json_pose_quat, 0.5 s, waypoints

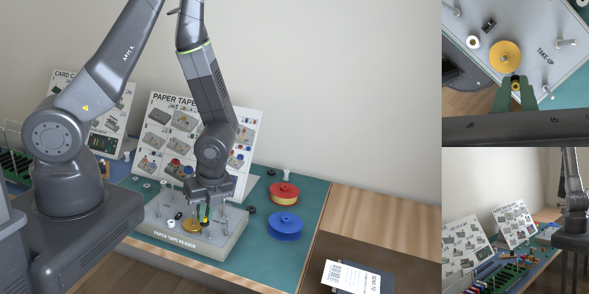R 226 -262 845, 14 16 -98, 77 -64 0, 12. Base. Camera -429 -590 1389, 82 37 -43, 42 -91 4
{"arm": {"position": [0.226, -0.262, 0.845], "rotation": [0.045, -0.901, -0.421, -0.096], "gripper": 0.012}, "base": [0.000, 0.000, 0.000]}

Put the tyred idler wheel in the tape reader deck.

{"arm": {"position": [0.222, -0.260, 0.840], "rotation": [0.046, -0.901, -0.420, -0.096], "gripper": 0.000}}
